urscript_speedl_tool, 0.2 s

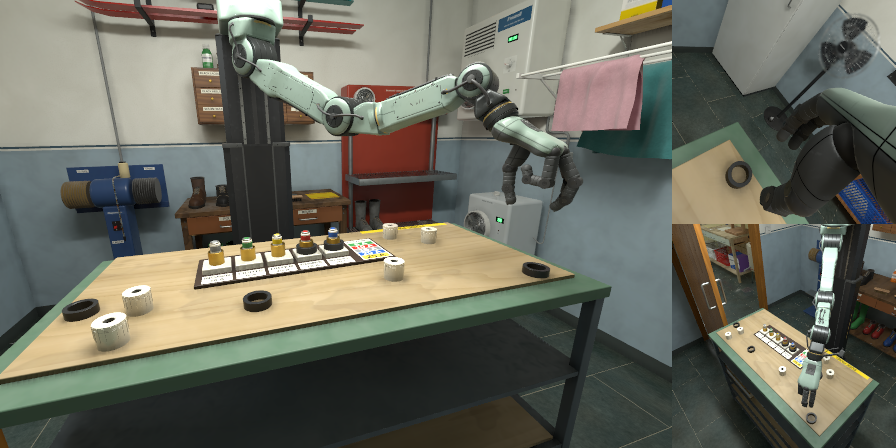R 396 130 625, 2 100 -2, 66 -3 -75, 64, tips 19 15 148, 31 97 150, 8 98 150, -13 48 80. Base. Camera 300, 0 27 96, 100 2 0

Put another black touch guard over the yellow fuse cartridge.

speedl(in_tool([0.051, 0.068, 0.027, 0.00, 0.00, 0.00]), a=5)
rq_move(115)
set_thumb([0.000, 0.000, 0.000])
set_index([0.000, 0.000, 0.000])
set_middle([0.000, 0.000, 0.000])
set_ring([0.000, 0.000, 0.000])
set_base([0.000, 0.000, 0.00])
